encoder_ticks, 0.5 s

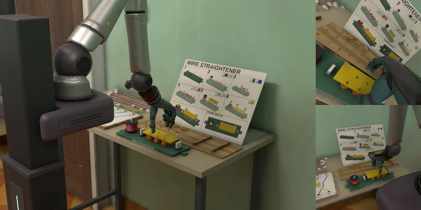R joints -1 45 -5 132 -7 -35 6, 442 2 68, 1 0 -100, 100 0 1, 68, tips 15 5 124, 24 88 126, 6 89 125, -10 40 65, -21 39 59. Torso joints 767. Base. Camera -634 -1068 632, 67 68 -30, 71 -70 0
2032,2561,1995,3549,1969,1653,2121,68,15,5,124,24,88,126,6,89,125,-10,40,65,-21,39,59,767,0,0,2048

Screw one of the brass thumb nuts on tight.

2031,2545,1996,3555,1968,1665,2122,68,15,6,124,24,89,126,6,89,125,-10,39,65,-21,39,59,767,0,0,2048
